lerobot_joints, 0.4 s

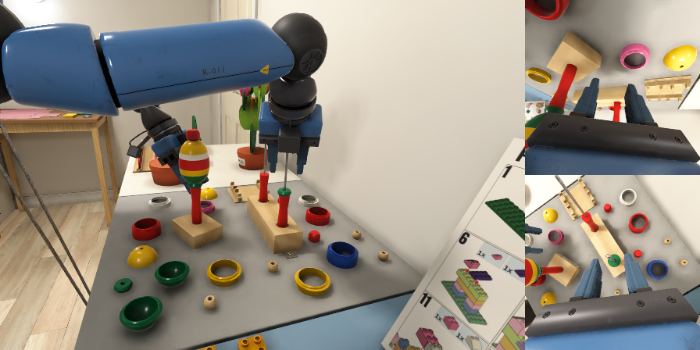R joints -5 12 88 28 -84 120, 556 -66 177, 21 49 -85, 92 -39 0, 38. L joints -13 -18 104 10 -55 -18, 410 107 85, 46 -25 -85, 47 88 0, 43. Torso joints 830. Base. Camera 347 -536 339, 31 89 -34, 95 -31 4
{"right_j1.pos": -5.3, "right_j2.pos": 12.2, "right_j3.pos": 87.9, "right_j4.pos": 28.0, "right_j5.pos": -84.3, "right_j6.pos": 119.6, "right_grip.pos": 41, "left_j1.pos": -13.2, "left_j2.pos": -18.4, "left_j3.pos": 103.8, "left_j4.pos": 9.5, "left_j5.pos": -55.3, "left_j6.pos": -18.5, "left_grip.pos": 46, "t1.pos": 829.7, "forward.pos": 0.0, "left.pos": 0.0, "turn_left.pos": 0.0}

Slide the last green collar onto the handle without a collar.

{"right_j1.pos": 4.7, "right_j2.pos": 8.2, "right_j3.pos": 82.9, "right_j4.pos": 32.1, "right_j5.pos": -81.2, "right_j6.pos": 106.2, "right_grip.pos": 76, "left_j1.pos": -33.9, "left_j2.pos": -20.5, "left_j3.pos": 109.0, "left_j4.pos": -1.8, "left_j5.pos": -69.4, "left_j6.pos": 6.1, "left_grip.pos": 46, "t1.pos": 829.7, "forward.pos": 0.1, "left.pos": 0.0, "turn_left.pos": 0.0}
